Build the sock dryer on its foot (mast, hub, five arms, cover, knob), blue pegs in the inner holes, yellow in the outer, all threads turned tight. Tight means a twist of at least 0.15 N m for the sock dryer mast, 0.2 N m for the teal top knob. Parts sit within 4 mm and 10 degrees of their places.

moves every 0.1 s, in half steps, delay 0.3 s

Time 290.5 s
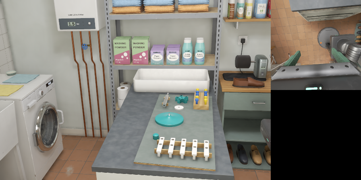C521 R666631554500600500514500599110e711564634

hold
B505502500
B517506500
R496500500 B532511500
B544515500
B550517500
B548517500
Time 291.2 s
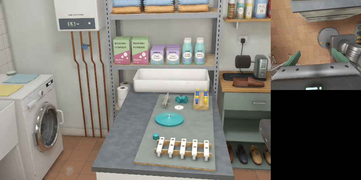C521 R662630553500600500514500599110e708564634

B539514500
B526509500
hold
hold
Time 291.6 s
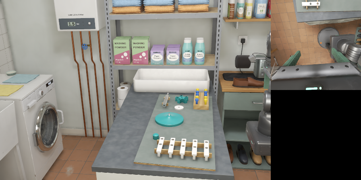C521 R639631549500600500515500599110e687564630

hold
hold
hold
hold
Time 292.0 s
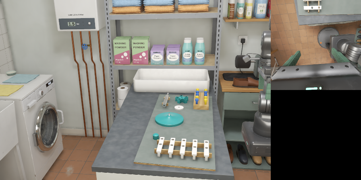C521 R636631548500600500514500599110e680564629

hold
R497500507500500500460
R485502526501500502460
R469506549499500503460
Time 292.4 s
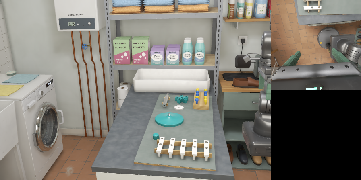C521 R636631548500600500514500599110e681564628

R452510574500502504500
R438512594501502506460
R433514605502502508477
R432514607502502508500
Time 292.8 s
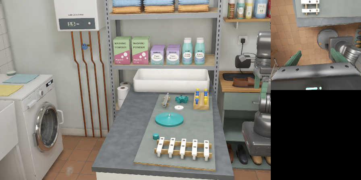C521 R633631553499600500514500599104e682565631

R431514609502502508500
R431514609502502508500
R430516607502502508500
R430514607502502508500
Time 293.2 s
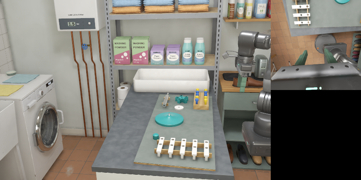C521 R617635577494600501516500599060e690566635

R430514607502502508500
R431516609502502508500
R431516609502502508500
R430514607502502508500
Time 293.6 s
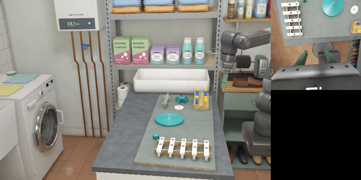C521 R602638600490599501517500598060e695566630

R430514607502502508500
R430514607505502509500
R431514609505502509500
R431514609502502508500
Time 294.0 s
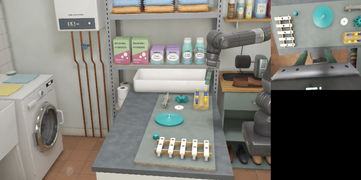C521 R588641622485599502519501598060e689565621

R431514609502502508500
R430516607502502508500
R434518602502502508500
R440522593
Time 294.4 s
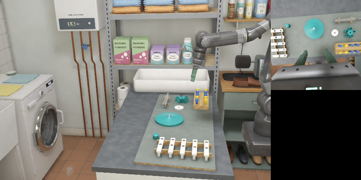C521 R573644645480598503520501598060e674564619

R459528563503502505500
R478532530
R495520508
hold
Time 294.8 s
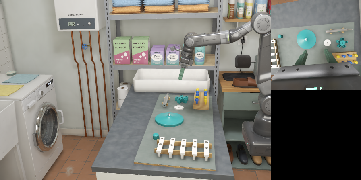C521 R560649666476597504521501598060e656566624

hold
hold
hold
hold
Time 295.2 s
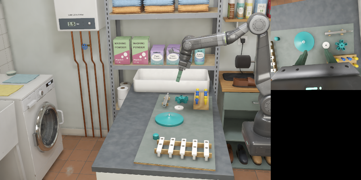C521 R558653668475597505522500598060e652567626

R503498498
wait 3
R500514523496516490490
R497532549493534481500
R492552575487554471500
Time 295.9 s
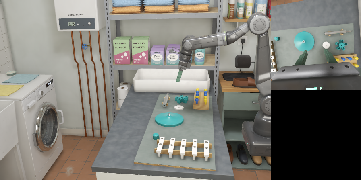C521 R559652668475597506522500598060e652567626

R493562591481570465500
R491568600475576464500
R490566598471576468500
R488564594467576473500
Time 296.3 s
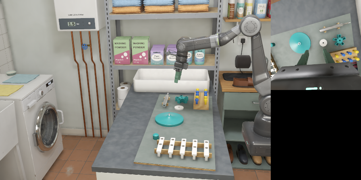C521 R558659677489599504544501590050e641571631

R484564592463576478500
R481564591458576486500
R478562591457574491500
R475562586458572497500
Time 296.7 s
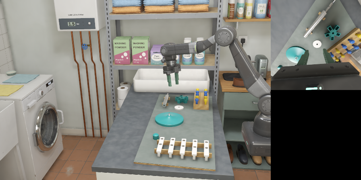C521 R555673698510598482586500552050e618588652

R472562573463566501500
R480552536476544503500
R489540497489520502500
R494518483
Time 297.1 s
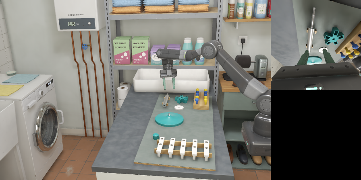C521 R550687718499586449600500499050e609613678

R498504492501500502500
R499498498
hold
hold
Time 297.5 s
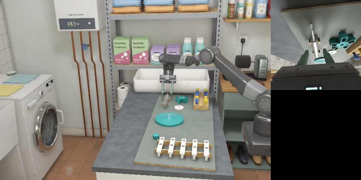C521 R547696721488580441598499478050e608621685

hold
hold
R502496496
hold
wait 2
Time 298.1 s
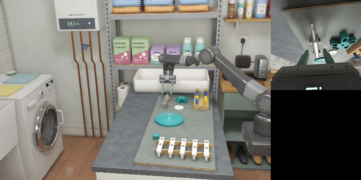C521 R547697722487580441598500478050e608621685

R497518483
R493538466
R491544463
R493536469
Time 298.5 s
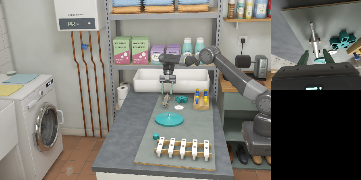C521 R546697721487580441598500478050e609620685

R497522480
hold
hold
hold
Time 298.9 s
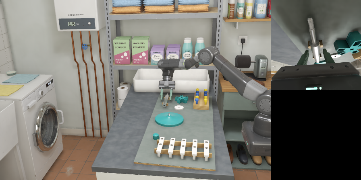C521 R545706714487580441598500478050e606620682

R502498499500500500460
R502498499500500500460
R502498499500500500460
hold
R502498496501500502467
hold
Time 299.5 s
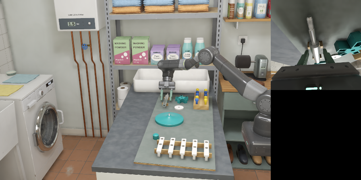C521 R545706714487580441598500478050e606620682

R501494497
R502474499
R501452494503498498500
R502436468518496496500
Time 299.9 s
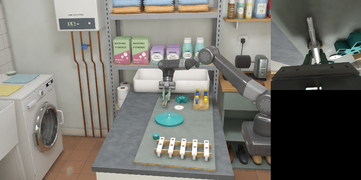C521 R545706714487580441598500478024e606620682

R503434440538492493500
R502440416553490491500
R503454409559488489500
R502460407562488490500
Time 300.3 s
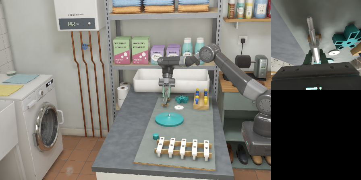C521 R545698712489583445598500480024e608613678

R500458408562488494500
R499454407562488494500
R499454407562488494500
R497454408562486497500
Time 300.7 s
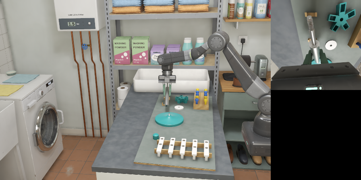C521 R545688694498599484599500488024e613591651

R497452408563486499500
R497450408562488502500
R497450408562488502500
R496456413560488503500
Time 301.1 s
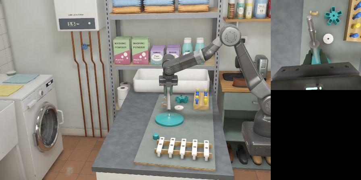C521 R544679674501595531600500497024e621580628

R496470420551490504500
R498500452533494503500
R501524483
R501520502
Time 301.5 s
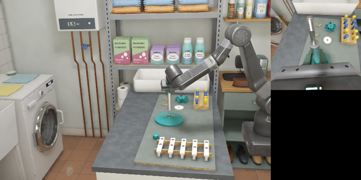C521 R543669655495571570600500507024e624578612

R502506503
R504498502500500500500
hold
hold
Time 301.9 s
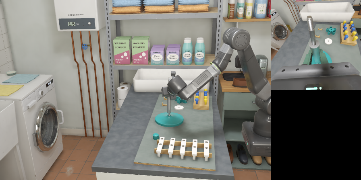C521 R543671648492560579600501510024e620581607

R502500503
R502502503
R502504503
R503506501
R503510501
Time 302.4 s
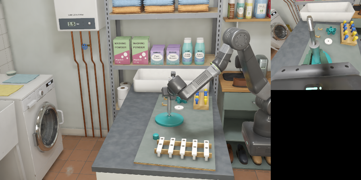C521 R543671648492560579600501510024e620581607

R503510501
R503510501
R502508499
R502506499
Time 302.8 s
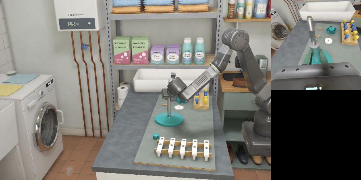C521 R543674649492560579600500510024e619582607

R503502501
hold
hold
R503498501
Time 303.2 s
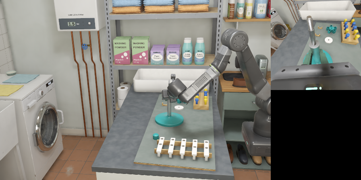C521 R543675648492560579600500510024e618582607

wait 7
R503498501500500500522
hold
hold
hold
hold
hold
hold
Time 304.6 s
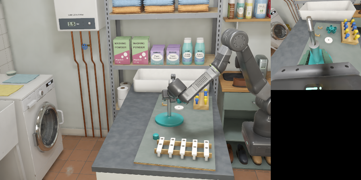C521 R543675648492560579600500510046e618582607

R501492502
R501482502497500499500
R503468501490500499500
R503458501483496499500
R502456499475484497500
R499460498469470496500
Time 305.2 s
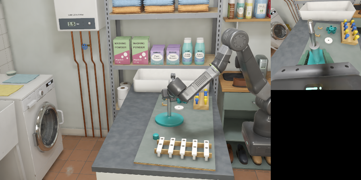C521 R543674649492561579600500510046e619582607

R501472497463454490500
R501486497460440485500
R501494497462432481500
R500498496466426476500
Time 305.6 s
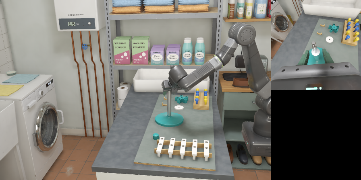C521 R543665648486574566598500521046e630575611

R501500494472420473500
R502500496475418471500
R504500495480416468500
R504500495485414465500
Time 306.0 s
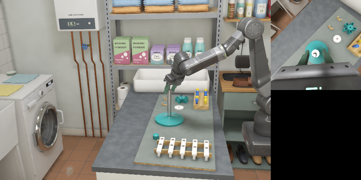C521 R542664647474591532576499565046e640571617

R505500497492418468500
R504500500498426473500
R504500500501438483500
R504498500501454490500
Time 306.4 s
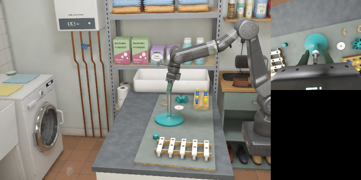C521 R543664646486599504524500597046e635573622

R503498498502472496500
R502500499502488499500
hold
R503498501
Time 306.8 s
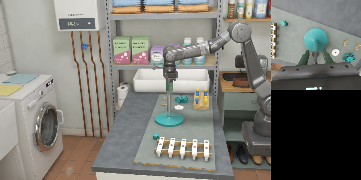C521 R543664646500600500479500598046e628576623

hold
hold
hold
R503500501
hold
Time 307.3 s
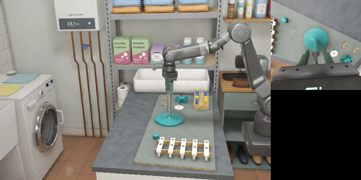C521 R543664646500600500473500596046e628576623

R501500502
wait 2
R504498500500500500460
R504498500500500500460
R502498499500500500460
R500498500500500500468
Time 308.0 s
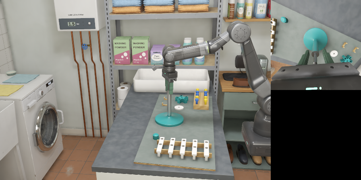C521 R543664647500600500473500596046e628576623

hold
hold
R501498502500504500500
R501498502500534500500
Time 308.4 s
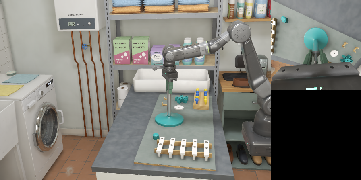C521 R543664646500600500473500596024e628576623

R501500502500568500500
R501500502500596500500
R501500502500612500500
R499500503500618500500
R499500503500618500500
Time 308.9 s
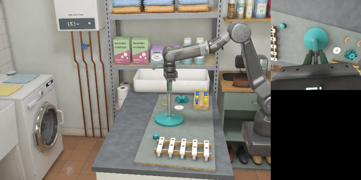C521 R543664646500600500490500599024e628576623

R499500503500620500500
R500500504500620500500
R500500504500620500500
R500500504500620500500
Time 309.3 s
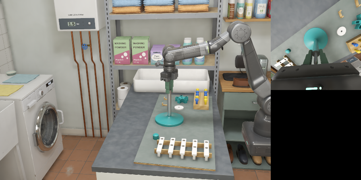C521 R543664646501600500573500569024e628576623

R502500503500620500500
R503500505500620500500
R503500505500620500500
R503500505500618500500
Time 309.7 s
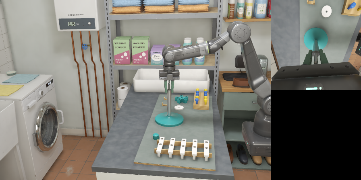C521 R543664646500600500599499488024e628576623

R503500505500608500500
R505500504500594500500
R505500504500560500500
hold
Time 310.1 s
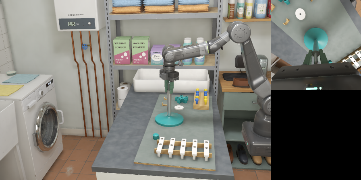C521 R543664646500600500554500416024e628576623

hold
hold
R503498501
hold
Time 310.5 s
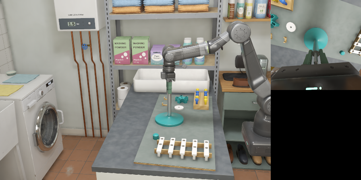C521 R543664646500600500512500401024e628576623

hold
hold
R503498501
hold
hold
hold
R503498501500500500510
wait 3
R502498499500494500500
R503500501500464500500
